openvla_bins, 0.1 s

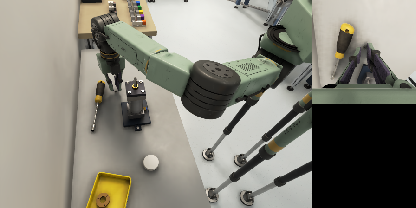R -165 -74 737, -8 62 78, 88 -33 35, 16. Base. Camera 584, 8 -62 -78

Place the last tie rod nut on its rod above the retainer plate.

128 131 132 128 129 129 33 128 128 128
